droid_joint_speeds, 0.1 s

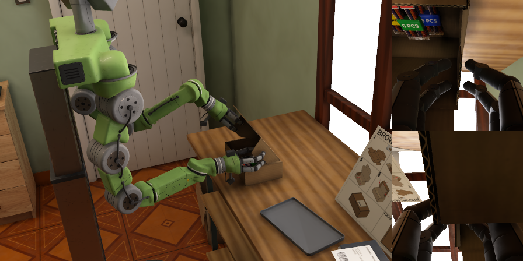R joints -22 -24 21 92 -83 -28 8, 574 -104 888, 100 -2 -1, 2 100 1, 0, tips 19 -8 145, 18 4 145, -18 6 145, -18 -7 146. L joints -16 -34 68 85 16 -91 -50, 558 106 933, 69 -1 -72, 2 100 0, 18, tips 19 18 146, 18 -17 147, -18 -17 146, -18 17 146. Torso joints 671. Base. Camera -29 -1564 1842, 21 86 -46, 96 -28 -8

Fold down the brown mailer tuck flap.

[0.00, -0.01, 0.01, 0.00, 0.01, 0.00, -0.01, 1.00, 0.000, 0.000, 0.000, 0.000, 0.000, 0.000, 0.000, 0.000, 0.000, 0.000, 0.000, 0.000, -0.03, -0.34, 0.23, 0.34, 0.12, -0.31, 0.10, 0.82, 0.000, 0.031, 0.000, 0.000, -0.026, 0.000, 0.000, -0.039, 0.000, 0.000, 0.033, 0.001, 0.000, 0.000, 0.000, 0.00]
